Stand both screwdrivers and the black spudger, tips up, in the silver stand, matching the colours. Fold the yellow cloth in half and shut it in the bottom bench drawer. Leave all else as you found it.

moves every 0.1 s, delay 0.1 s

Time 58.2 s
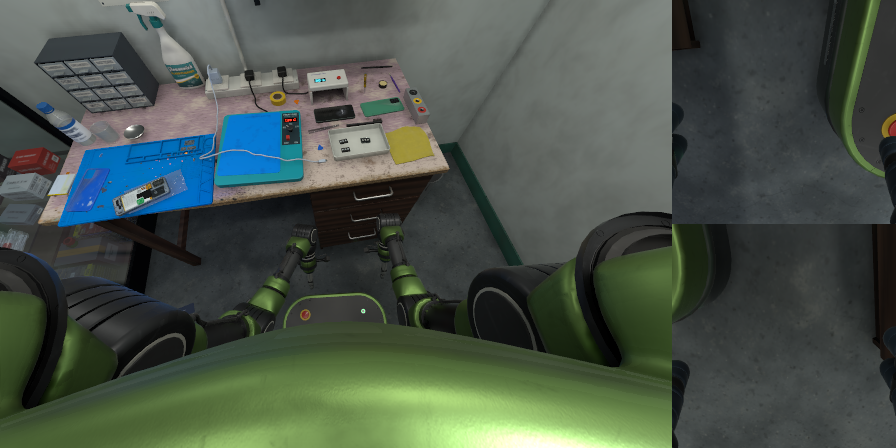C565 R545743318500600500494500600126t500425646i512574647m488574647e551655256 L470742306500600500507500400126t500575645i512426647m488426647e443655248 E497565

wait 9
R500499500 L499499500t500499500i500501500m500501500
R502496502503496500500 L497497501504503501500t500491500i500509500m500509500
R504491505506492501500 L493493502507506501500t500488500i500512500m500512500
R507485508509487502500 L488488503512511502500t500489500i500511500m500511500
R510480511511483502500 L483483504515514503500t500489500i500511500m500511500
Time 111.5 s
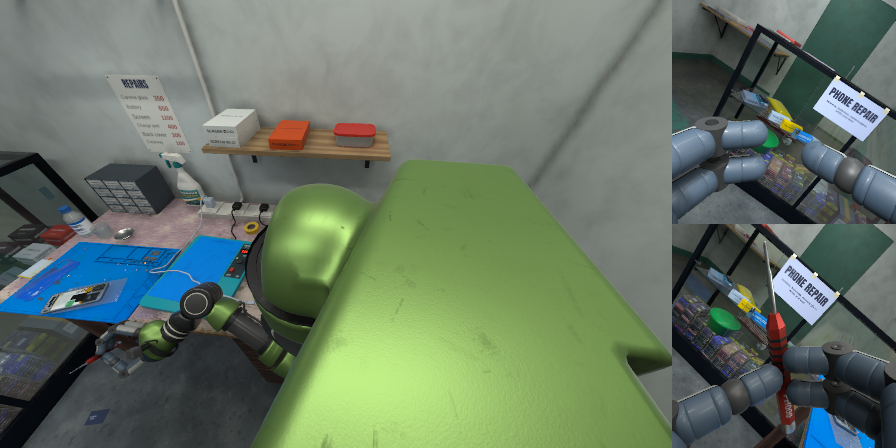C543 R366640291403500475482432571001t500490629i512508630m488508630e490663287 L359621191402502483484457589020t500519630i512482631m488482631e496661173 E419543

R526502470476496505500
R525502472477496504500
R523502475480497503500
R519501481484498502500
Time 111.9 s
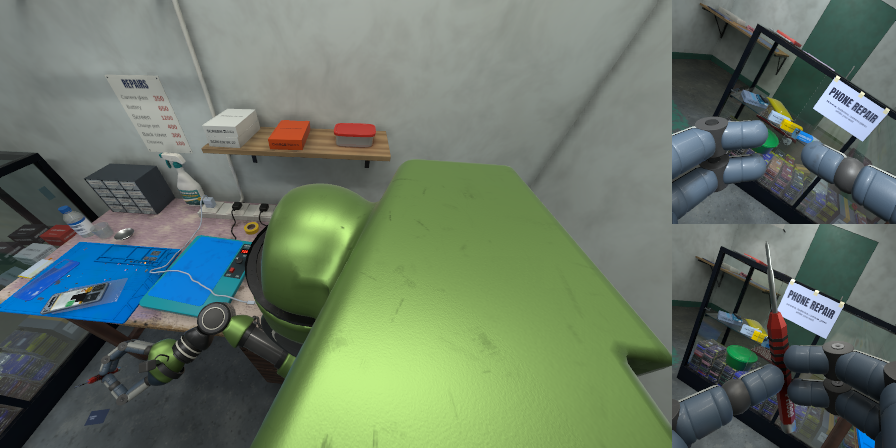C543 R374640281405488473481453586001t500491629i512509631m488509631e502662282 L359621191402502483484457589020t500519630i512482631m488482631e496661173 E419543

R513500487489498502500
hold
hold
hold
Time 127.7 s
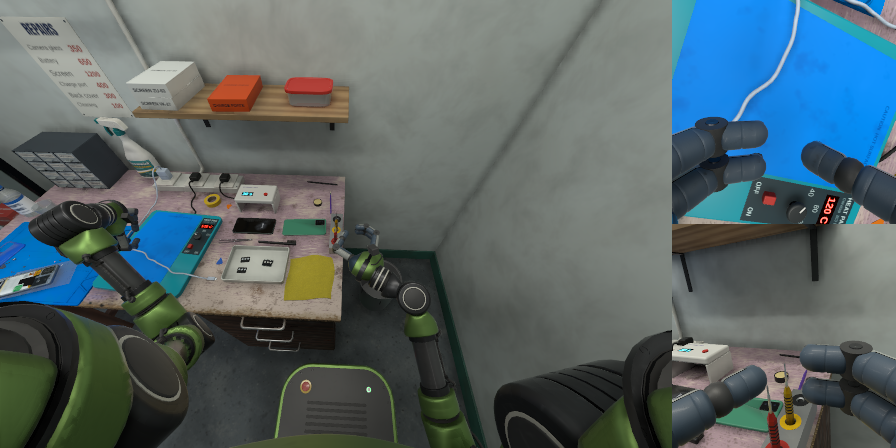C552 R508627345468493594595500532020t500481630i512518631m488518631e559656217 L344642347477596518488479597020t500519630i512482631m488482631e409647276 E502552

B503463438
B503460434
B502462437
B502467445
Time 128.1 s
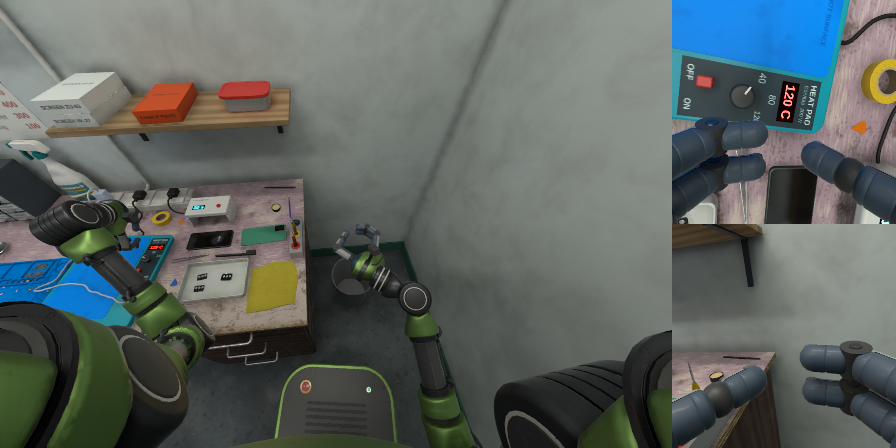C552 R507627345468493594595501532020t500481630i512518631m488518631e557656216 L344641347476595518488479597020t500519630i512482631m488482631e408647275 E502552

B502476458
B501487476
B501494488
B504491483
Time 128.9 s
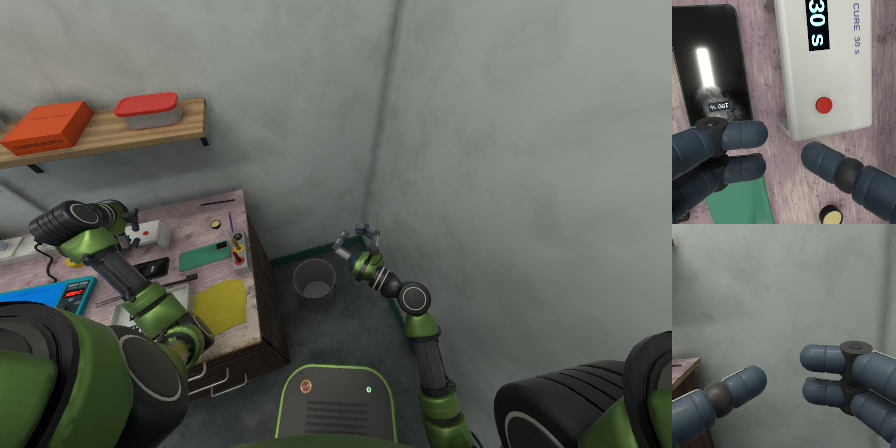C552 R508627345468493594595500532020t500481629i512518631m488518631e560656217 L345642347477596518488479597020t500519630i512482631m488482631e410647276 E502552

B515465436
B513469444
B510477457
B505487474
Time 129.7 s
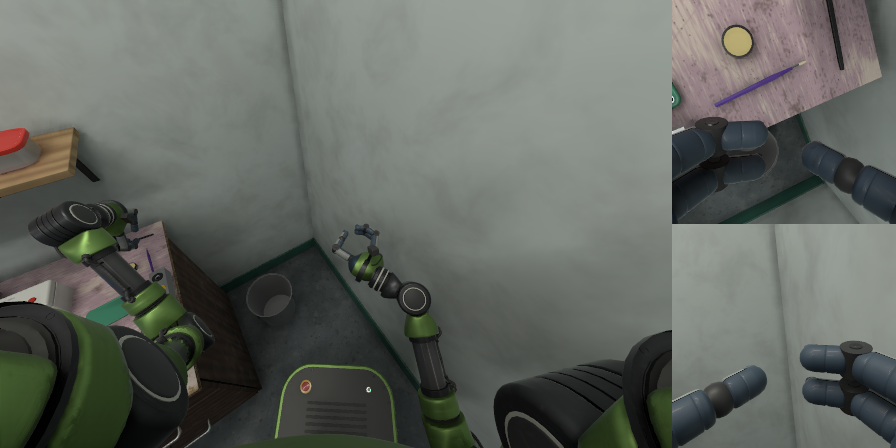C552 R507627345468493594595501533020t500481629i512518631m488518631e558656217 L343641347476595518488479597020t500519630i512482631m488482631e408647276 E502552

hold
hold
hold
hold
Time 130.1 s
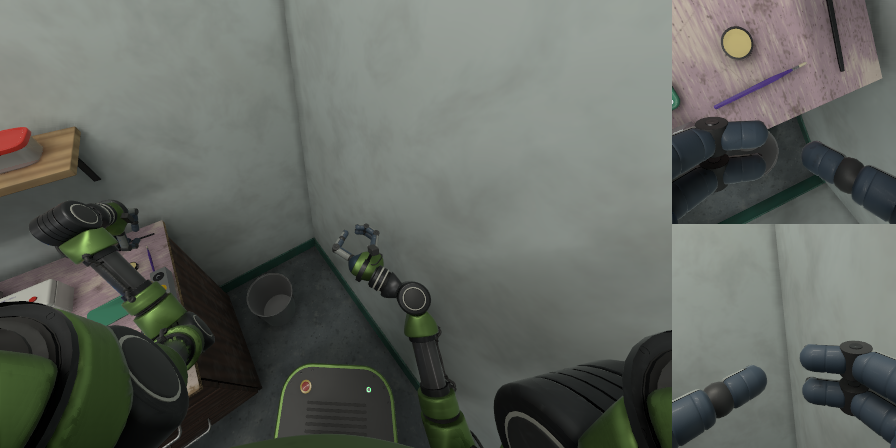C552 R507627345468493594595501532020t500481629i512518631m488518631e558656217 L343641347476596518488479597020t500519630i512482631m488482631e408647276 E502552

E502500
E515497
E542493
E575486
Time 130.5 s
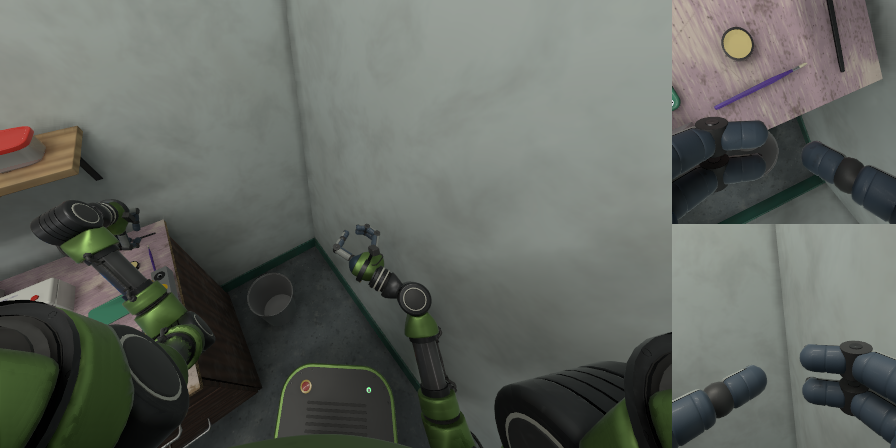C552 R508627345469493595595501531020t500481629i512518631m488518631e558656216 L345641349477596518489479597020t500519630i512482631m488482631e408647277 E503551

E607481
E630476
E640475
E635475
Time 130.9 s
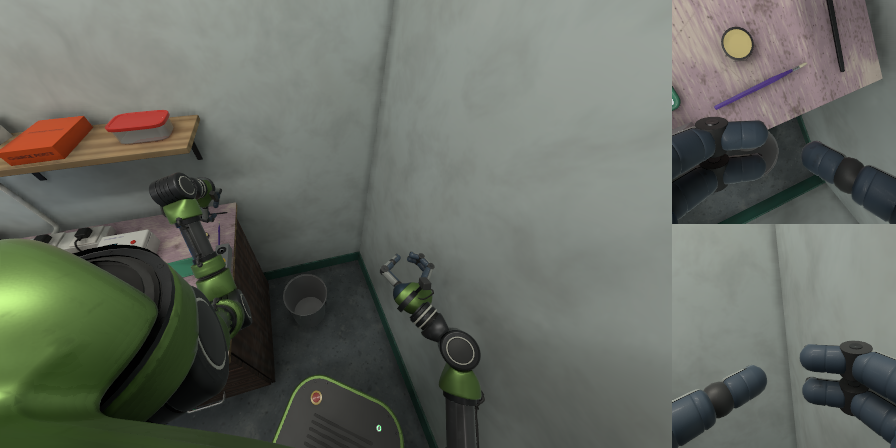C548 R550628331507493600600501493020t500481629i512518631m488518631e548658194 L400642396485596526526479594020t500519630i512482631m488482631e432648306 E525548

E615479
E583485
hold
hold
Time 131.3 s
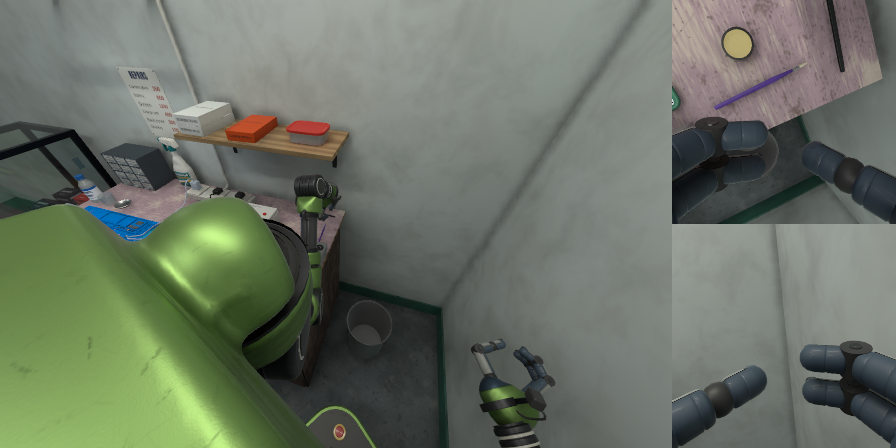C542 R594630291555493583583501445020t500481629i512518631m488518631e524660172 L495644422500596530569479569020t500519630i512482631m488482631e478650327 E555542

hold
hold
hold
hold
hold
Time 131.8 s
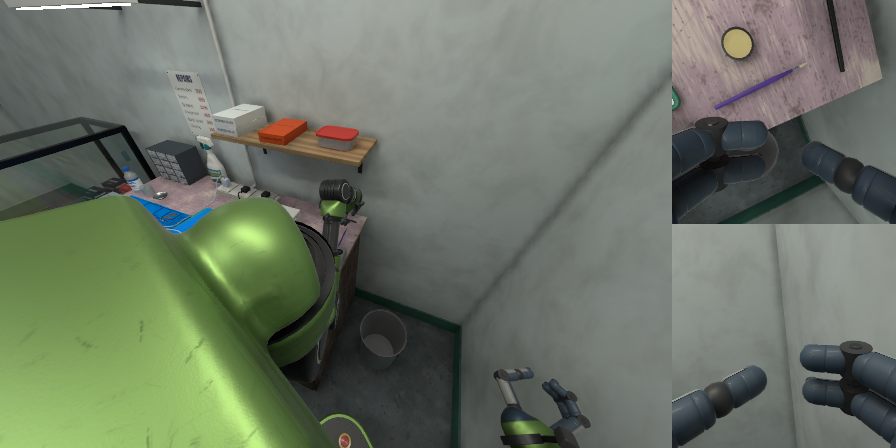C541 R598631283561493579579501439020t500481629i512518631m488518631e519660170 L509645421502596530574479564020t500519630i512482631m488482631e486650328 E559541

L489490498499500496500
L478482498498500492500
L463479503496500486500
L455483510494500482500
L453495520491500479500
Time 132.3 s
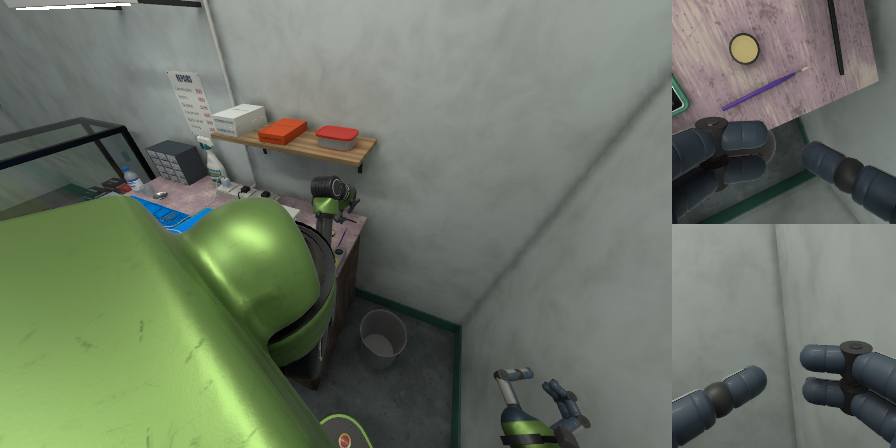C541 R598631283561493579579501439020t500481629i512518631m488518631e519660170 L504641421509596528573475564020t500519630i512482631m488482631e482649330 E559541

L457506529489499478500
L464519537488499477500
L471527542487498478500
L479535547487497480500
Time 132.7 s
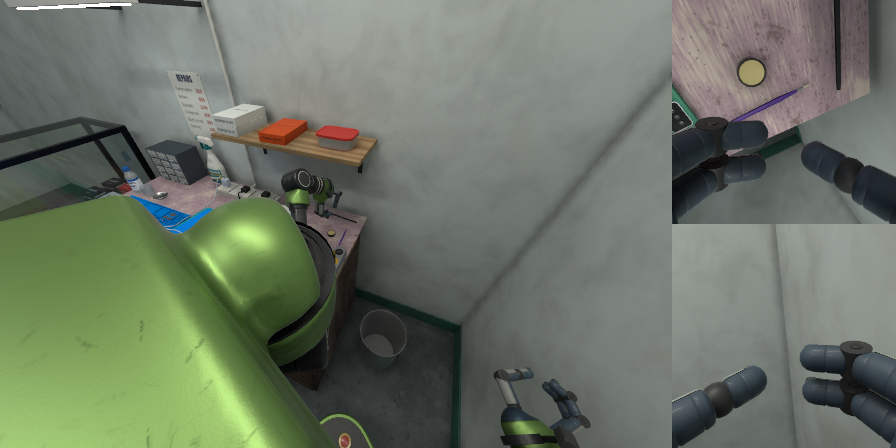C541 R598631283561493579579501439020t500481629i512518631m488518631e520660170 L491642429531593517565466568020t500519630i512482631m488482631e471644337 E559541

L487540550486495484500
L502541548486493494500
L516538542487491504500
L529530531490491514500
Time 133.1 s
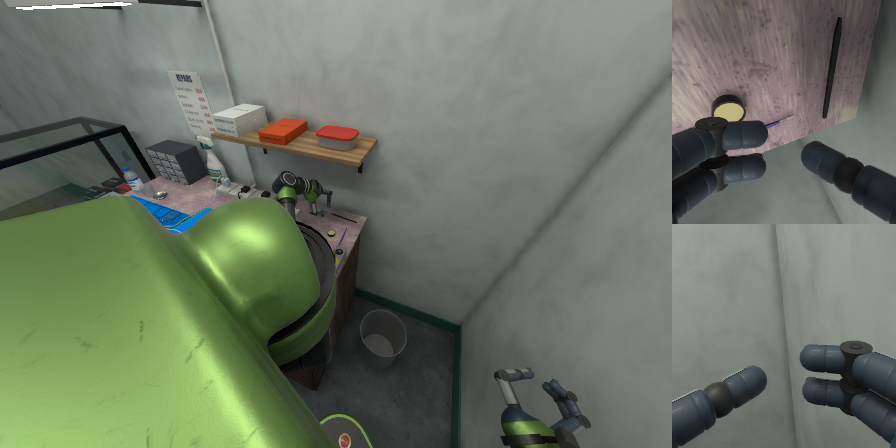C541 R598630283561493579579501439020t500481629i512518631m488518631e520660170 L486654445549587504555466576020t500519630i512482631m488482631e466634348 E559541

L534521520494492521500
L534513511497493524500
L532509506499494525500
L528507502500494524500
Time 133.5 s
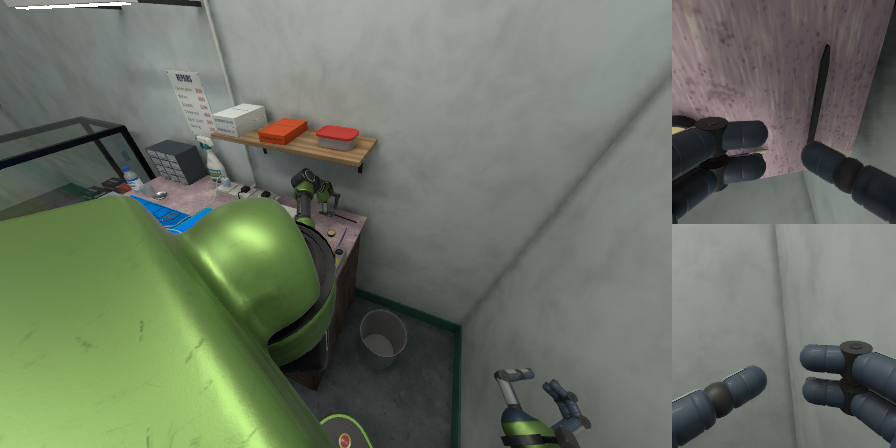C542 R598631283561493579579501439020t500481629i512518631m488518631e519660170 L495663453532595498552484584020t500519630i512482631m488482631e474628355 E559541

L524506500501495523500
L519505499501496519500
L513504498502497514500
L507502498501498509500
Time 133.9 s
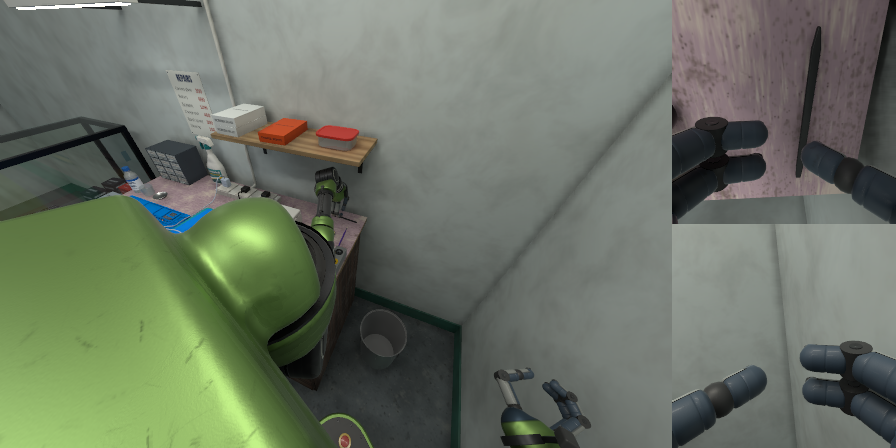C541 R598631283561493579579501439020t500481629i512518631m488518631e519660170 L503666454508600499550497587020t500519630i512482631m488482631e484627355 E559541

hold
L501499498
hold
hold
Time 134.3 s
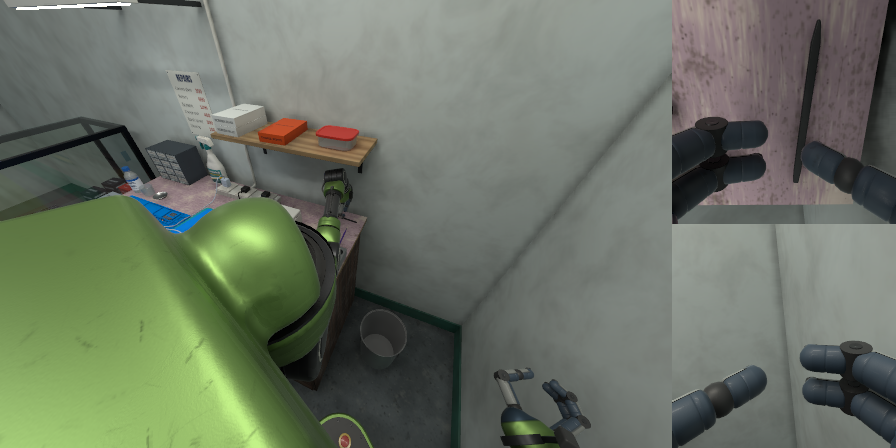C541 R598631283561493579579501439020t500481629i512518631m488518631e519660170 L504666454500600500548500588020t500519630i512482631m488482631e487628354 E559541

L500499499
L501500500
L501502502
L502503503
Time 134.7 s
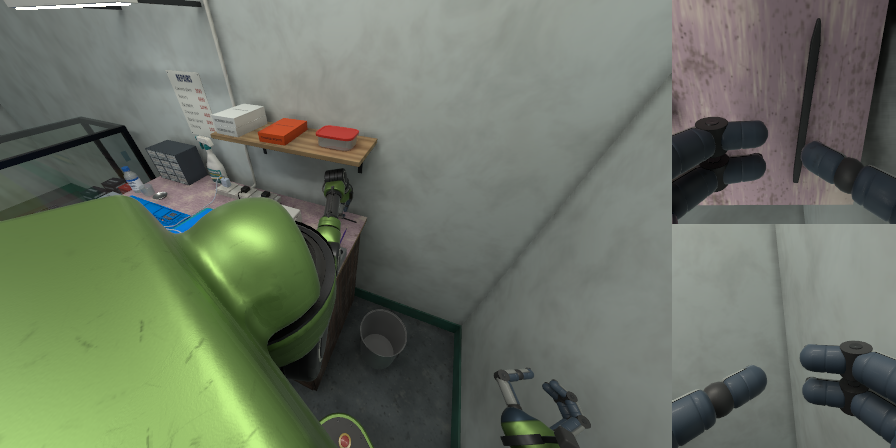C541 R598631283561493579579501439020t500481629i512518631m488518631e519660170 L504667454500600500548501588020t500519630i512482631m488482631e487628355 E559541

L502503504
L503503504
L502503504
L502504504
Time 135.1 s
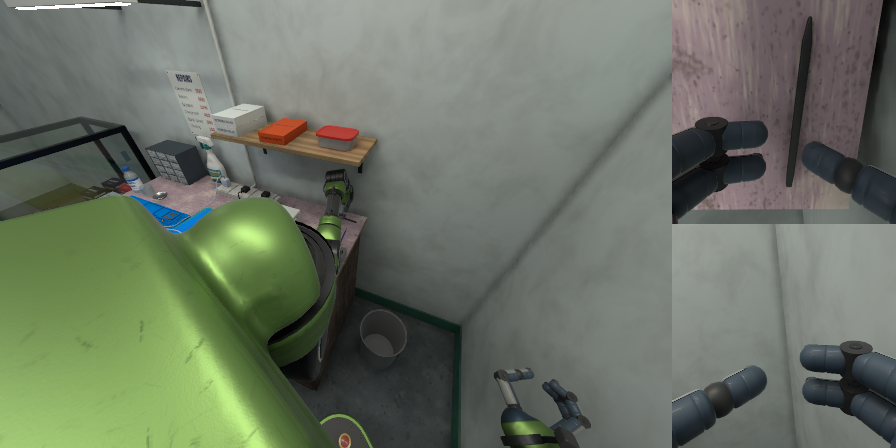C541 R598631283561493579579501439020t500481629i512518631m488518631e519660170 L505668456500600499548501588020t500519630i512482631m488482631e487626356 E559541

L501505503
L501505501
L501505500
L501505500
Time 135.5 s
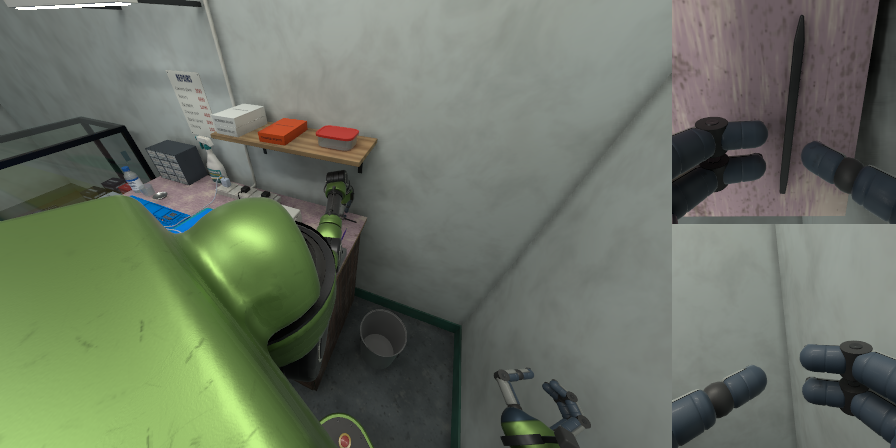C542 R598631283561493579579501439020t500481629i512518631m488518631e519660170 L506670457500600499548501588020t500519630i512482631m488482631e487625356 E559541

L500506500501501499500
L500506500
L500507500
L500506500
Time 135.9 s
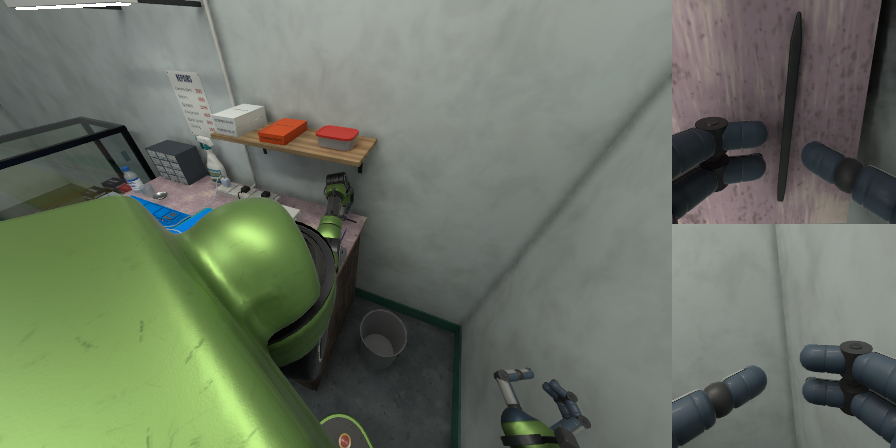C541 R598631283561493579579501439020t500481629i512518631m488518631e519660170 L506673457500600500549500587020t500519630i512482631m488482631e487625356 E559541

L500506500
L500506500
L500506499
L500506499
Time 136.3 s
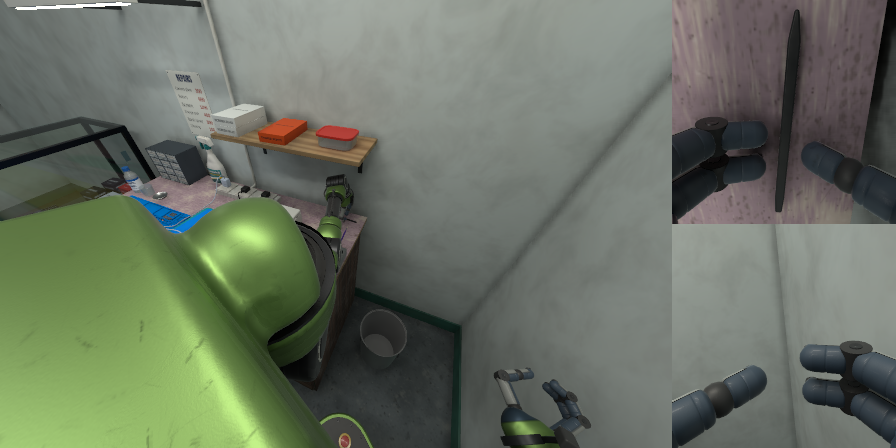C541 R598631283561493579579501439020t500481629i512518631m488518631e519660170 L506675458500600500549500587020t500519630i512482631m488482631e487625356 E559541

L500506499
L500506499
L500505499
hold
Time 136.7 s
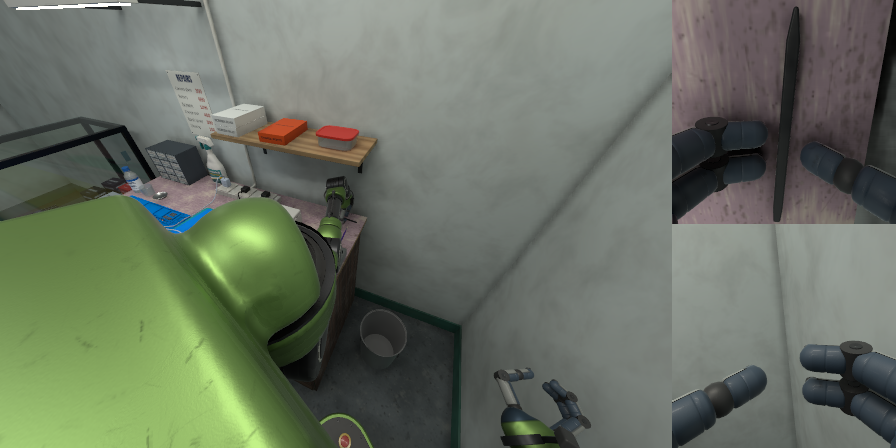C541 R598631283561493579579501439020t500481629i512518631m488518631e519660170 L506677458501600501549499587020t500518629i512482631m488482631e487625357 E559541

L500499499
hold
Lt500502501
hold
hold
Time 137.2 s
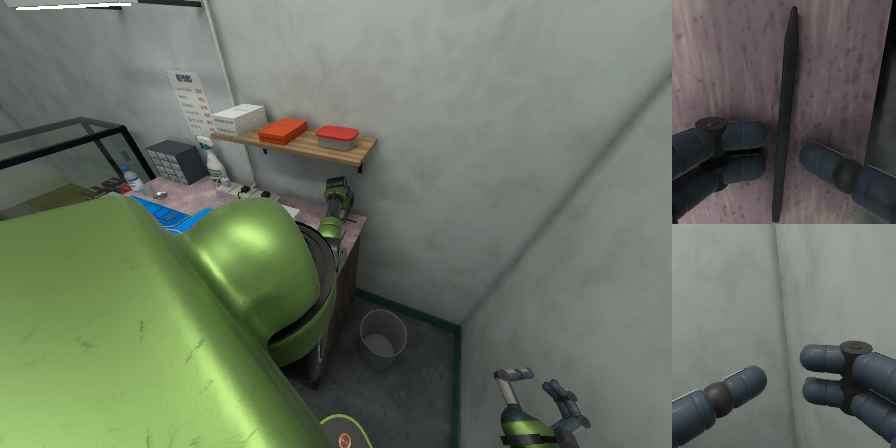C541 R598631283561493579579501439020t500481629i512518631m488518631e519660170 L506677458501600500549499587020t500519629i512482631m488482631e487625357 E559541

Lt500502501
L500499498t500497501i500504500m500504500
Lt500496501i500505500m500505500
Lt500495500i500505500m500505500
Lt500495500i500505500m500505500
Lt500495500i500505500m500505500
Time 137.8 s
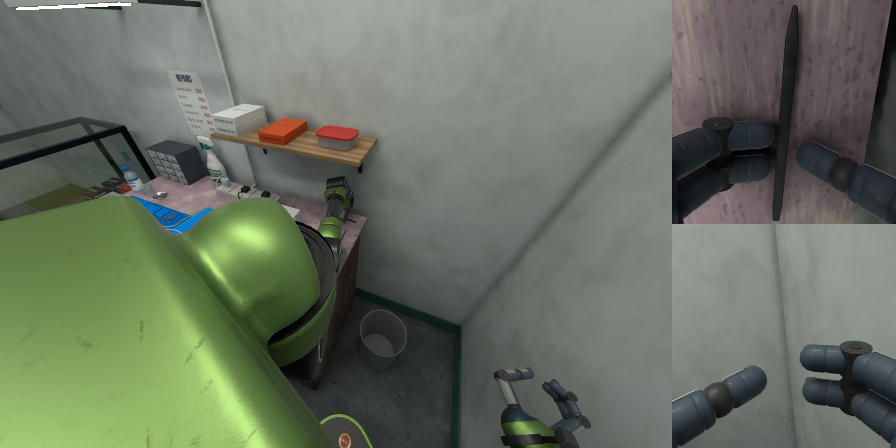C541 R598631283561493579579501439020t500481629i512518631m488518631e519660170 L506677458501600500549499587012t500515630i512486631m488486631e487625357 E559541

Lt500495500i500505500m500505500
Lt500495500i500505500m500505500
Lt500495500i500505500m500505500
Lt500500499i500501499m500501499
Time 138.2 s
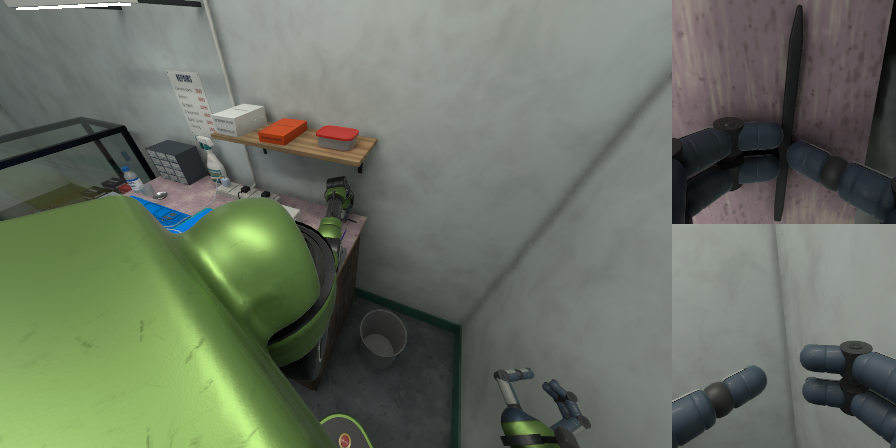C541 R598631283561493579579501439020t500481629i512518631m488518631e519660170 L506677458501600500549499587002t500510629i512491631m488491631e487625356 E559541

Lt500498498i500502498m500502498
hold
Lt500496498i500503498m500503498
Li500503499m500503499
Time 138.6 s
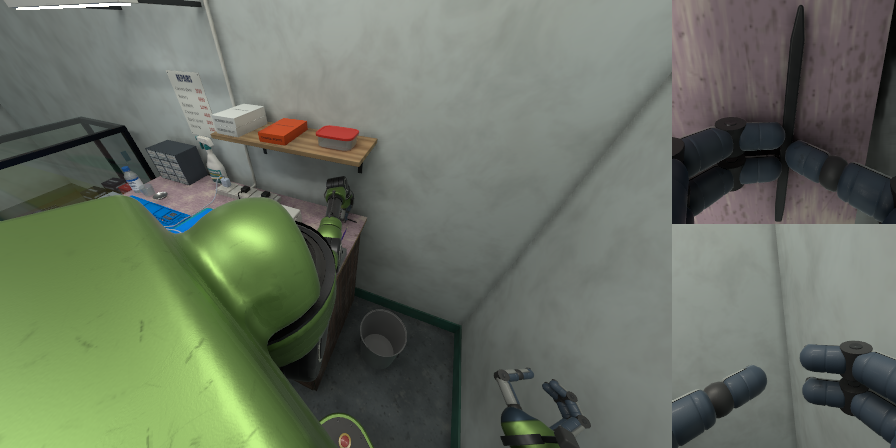C541 R598631283561493579579501439020t500481629i512518631m488518631e519660170 L506677458501600500549500587001t500510629i512492630m488492630e487625357 E559541

Lt500497499
hold
hold
L499495499
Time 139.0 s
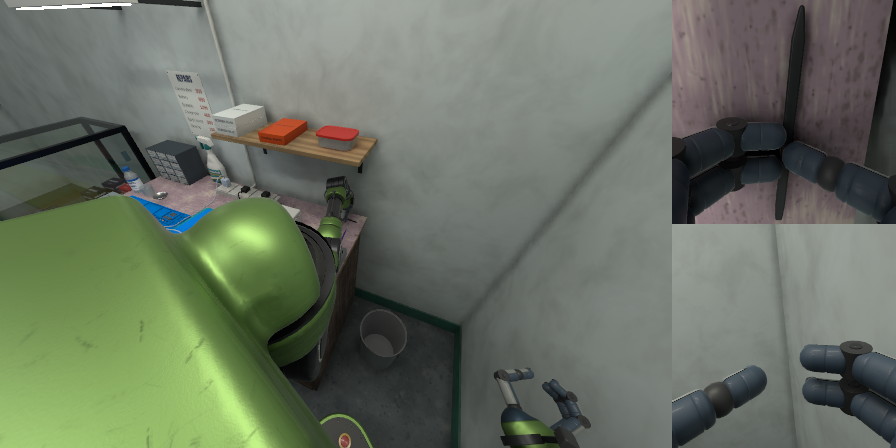C541 R598631283561493579579501439020t500481629i512518631m488518631e519660170 L506677458501600500549499587000t500508628i512492630m488493630e487625357 E559541

L499490498
L498482496
L499475492500500502500
L504472485498499508500
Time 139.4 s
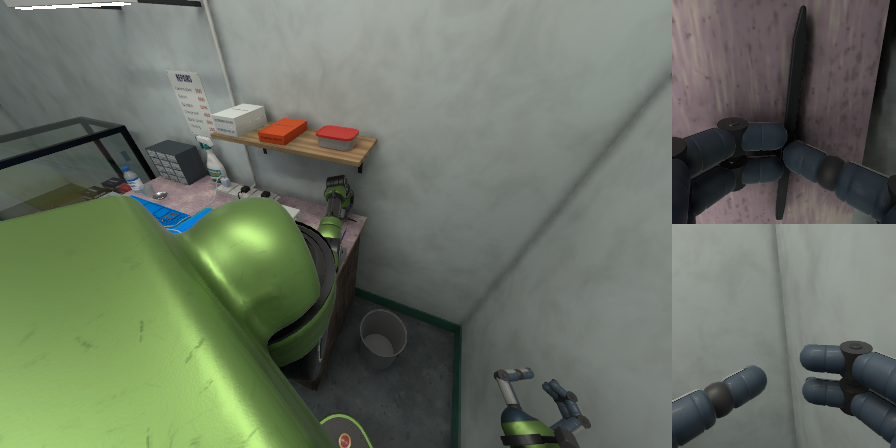C542 R598631283561493579579501439020t500481629i512518631m488518631e519660170 L506675457501600500549500587000t500508629i512493630m488493630e487625356 E559541

L512474476497498515500
L522481467497497520500
L529488461499497524500
L532492457502497525500
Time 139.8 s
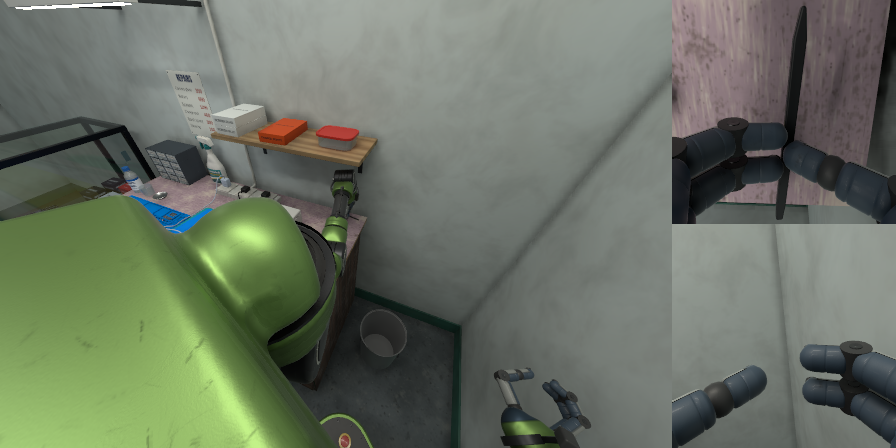C541 R598630283561493579579501439020t500481629i512518631m488518631e519660170 L509667451488599498547508588000t500508629i512493630m488493630e492628354 E559541

L532493455504498525500
L529490455506499525500t500497498
L524487457507499524500
L518482460509499524500
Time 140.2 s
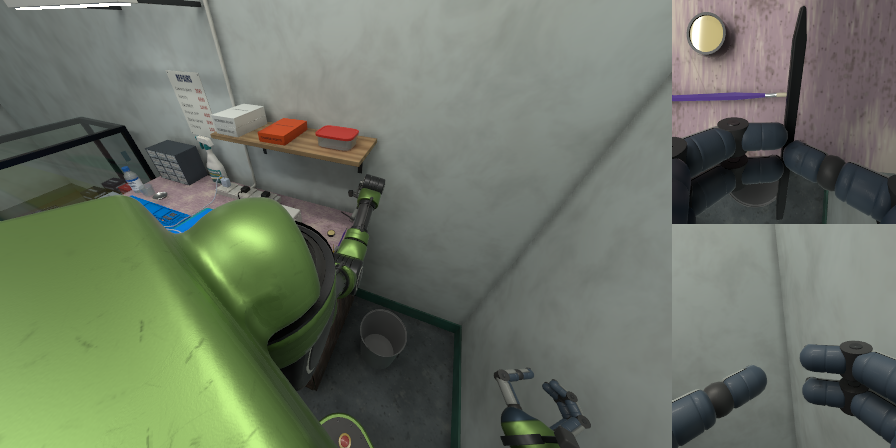C541 R598631283561493579579501439020t500481629i512518631m488518631e519660170 L518664438462592500542517589000t500508629i512493630m488493630e503635344 E559541

L512478463510499523500
L506474467512499523500
L500471470513499522500
L496468474513499522500
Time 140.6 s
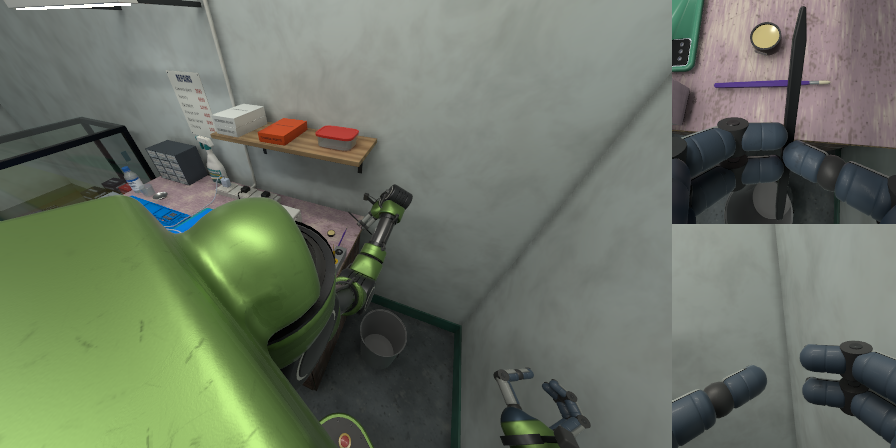C541 R598631283561493579579501439020t500481629i512518631m488518631e519660170 L522658426439579509536517592000t500508629i512493630m488493630e509640334 E559541

L492465477513499522500
L489463479514499522500
L487462481514499521500
L485463482514499520500
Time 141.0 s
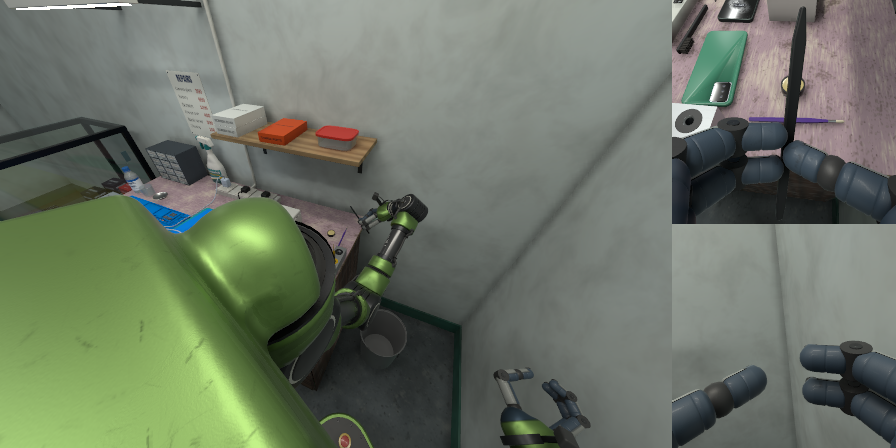C541 R598631283561493579579501439020t500481629i512518631m488518631e519660170 L520647419422560519532511594000t500508629i512493630m488493630e511645327 E559541

L486465484513499519500
L488471486510499516500
L491478489508499512500
L494486493505500508500
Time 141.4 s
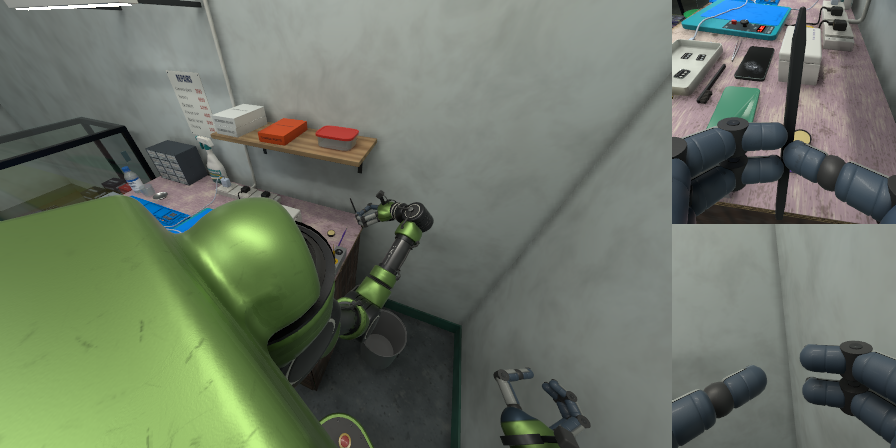C541 R598631283561493579579501439020t500481629i512518631m488518631e519660170 L516635414412539526530504595000t500508629i512493630m488493630e510648321 E559541

hold
hold
hold
hold
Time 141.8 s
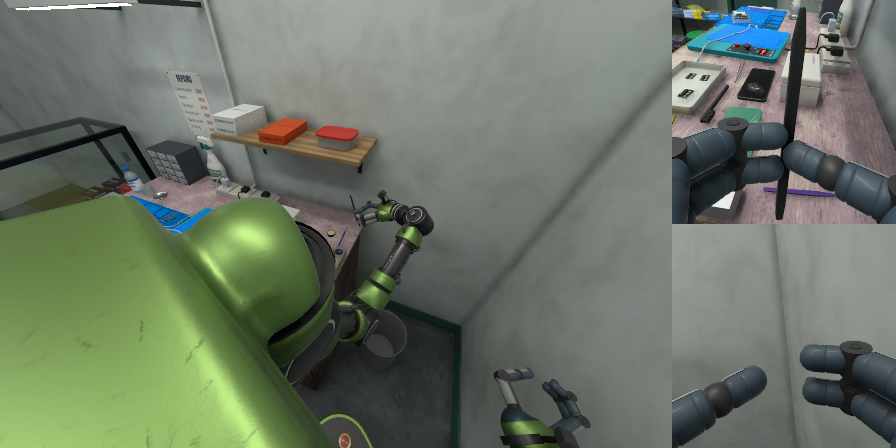C541 R598631283561493579579501439020t500481629i512518631m488518631e519660170 L514632413409532528530502595000t500508629i512493630m488493630e510649320 E559541

hold
hold
L499500499
L499500500
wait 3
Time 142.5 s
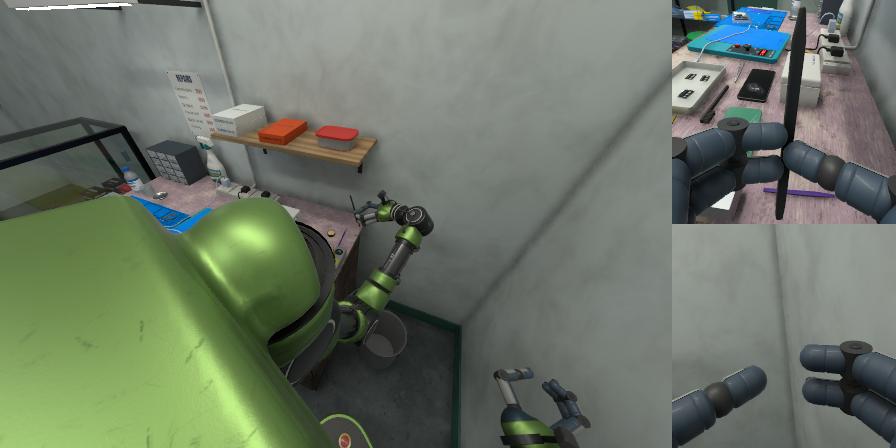C541 R598631283561493579579501439020t500481629i512518631m488518631e519660170 L514632413409531527530502595000t500508629i512493630m488493630e510649319 E559541

L499500499
R499504499e500505501 L499504499t500496498i500501500m500501500e501504501
R499513499e500514501 L499513499e501513501
R500523499e500522500 L500522499e501522501
R500530499e500527500 L500529499e500527500
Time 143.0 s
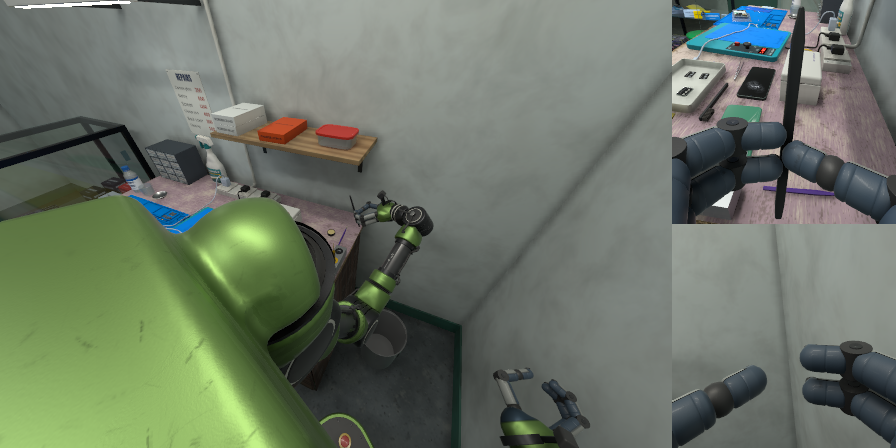C541 R598631283561493579579501439020t500481629i512518631m488518631e519659170 L514632413409532527530502596000t500508628i512492631m488492631e510648320 E559541

R500532499e499528500 L500532499e500529499
R499531499e500528500 L499531499e500529500
R499525499e501529501 L499525499t500497498i500503499m500503499e501527501
R499516499e502523502 L499515499e502520502
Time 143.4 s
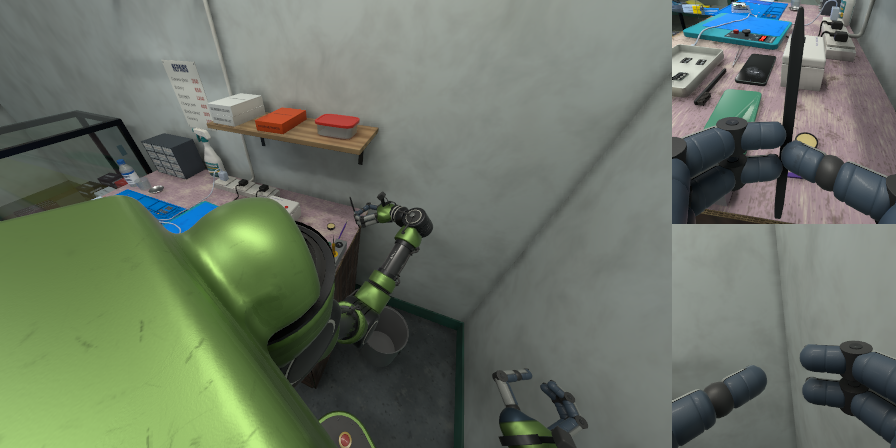C541 R598632283561493579579501439020t500481629i512518631m488518631e519659170 L514633413409531527530502596000t500507628i512492631m488492631e509648319 E559541

hold
hold
hold
hold
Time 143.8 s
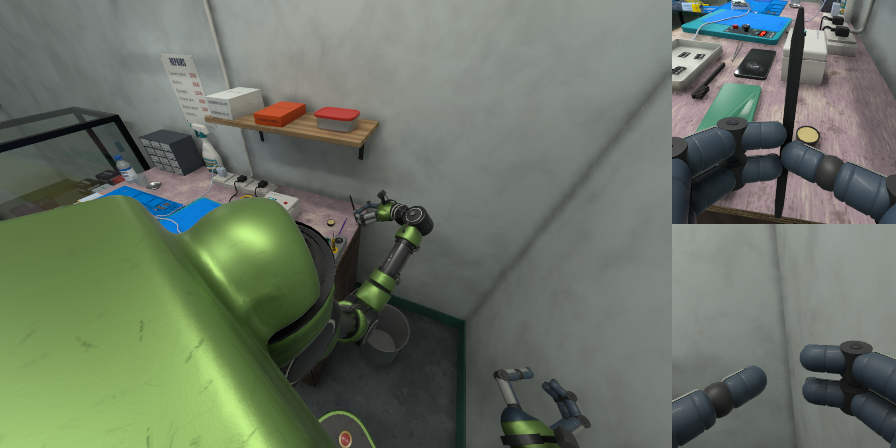C541 R598630283561493579579501439020t500481629i512518631m488518631e519660170 L514632413409531527530502596000t500507628i512492632m488492632e510649320 E559541

R500500499 L498493492501499504500
L495486484503497508500
L491478474505496514500
L486476467507495519500
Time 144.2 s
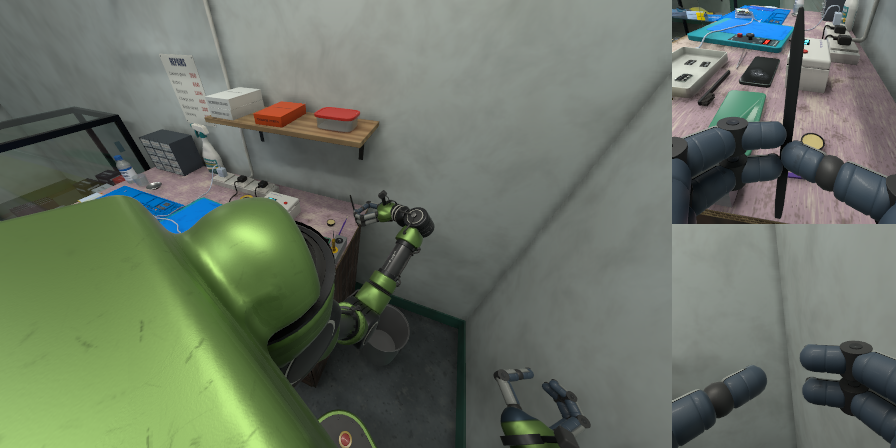C541 R598631283561493579579501439020t500481629i512518631m488518631e519660170 L513629410407526526528502596000t500507628i512492632m488492632e509650319 E559541

L479488465507496520500i500503498m500503498
L474504467506497518500
L474517475504498513500
L479521483
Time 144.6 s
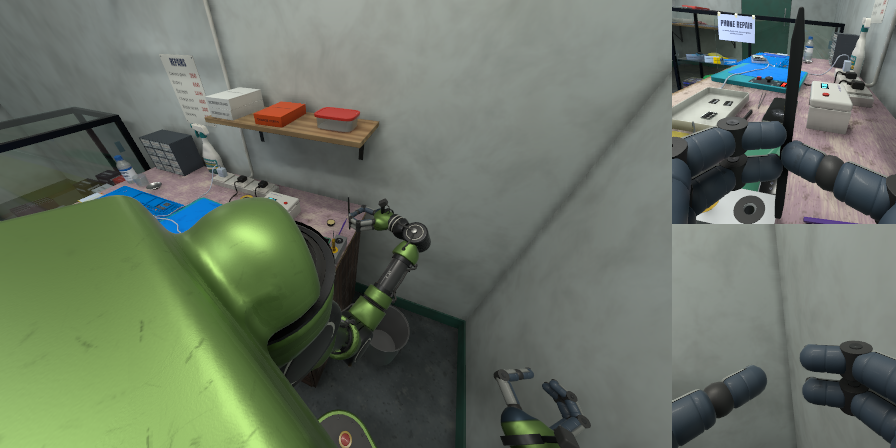C541 R598630283561493579579501439020t500481629i512518631m488518631e519660171 L506626400403505524524501597000t500507628i512492631m488492632e504655311 E559541

L487516491501500503500
hold
hold
hold
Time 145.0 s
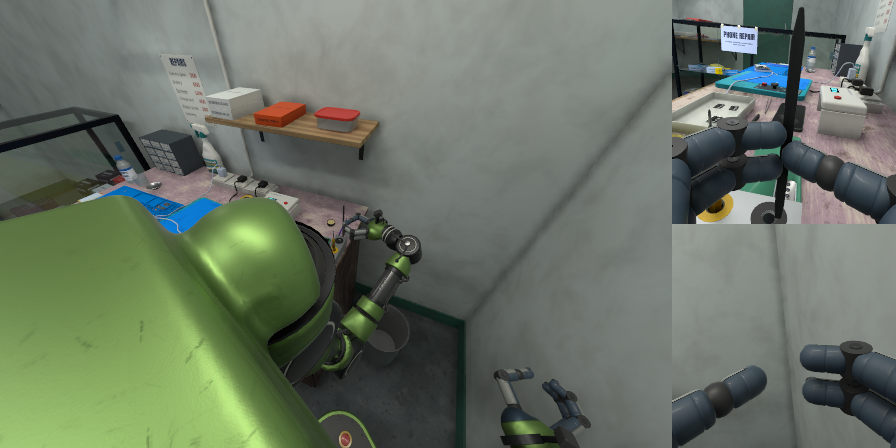C541 R598631283561493579579501439020t500481629i512518631m488518631e519660171 L502631397403501524524500597000t500507628i512492631m488492631e499658305 E559541

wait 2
L497500499
L495500498
L493501497
L492501497
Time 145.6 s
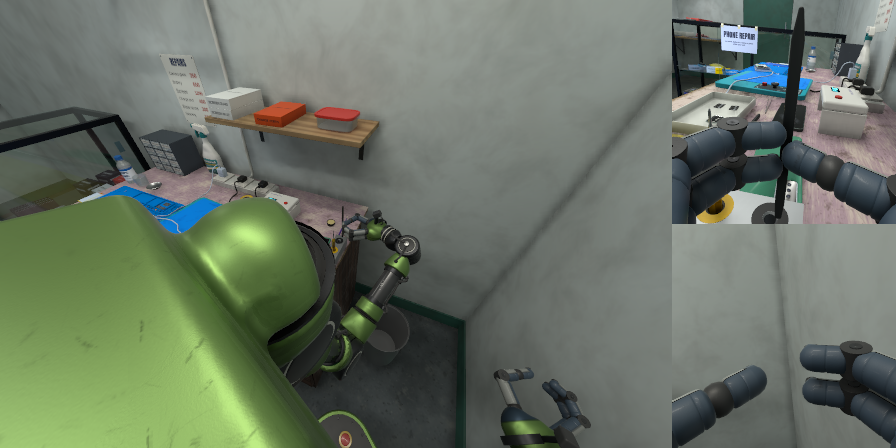C541 R598631283561493579579501439020t500481629i512518631m488518631e519660171 L502631396403501524524500597000t500508628i512492631m488492631e498658304 E559541

L493502497
L495503498
L496505498501500499500
L497506498
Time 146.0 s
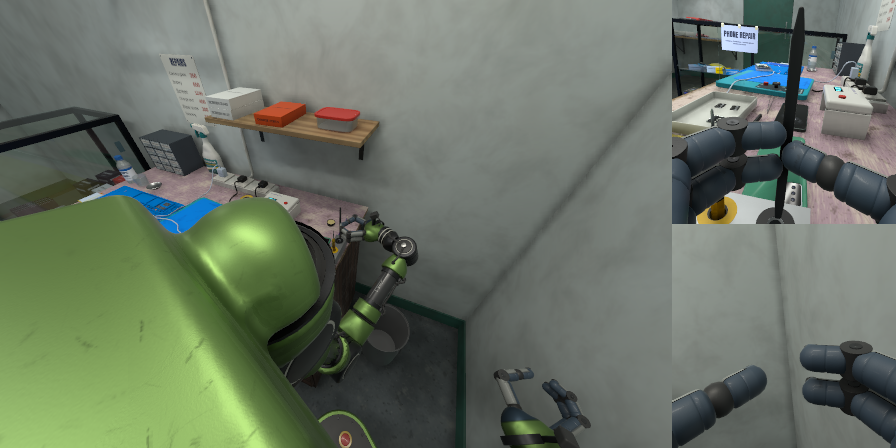C541 R598631283561493579579501439020t500481629i512518631m488518631e519660171 L500632396403501524524500597000t500508628i512492631m488492631e497659303 E559541

L497507499t500498499i500503497m500504497
L498506499
L499506499
L500506499
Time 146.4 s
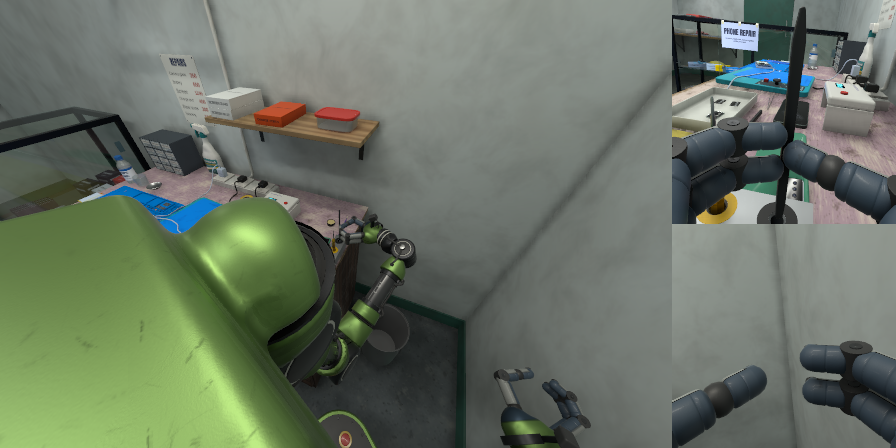C541 R598631283561493579579501439020t500481629i512518631m488518631e519660171 L499634396403501524524500597000t500508629i512493630m488493630e496659302 E559541

L500507499
L500507499
L499507499t500496498i500501500m500502500
L499507500
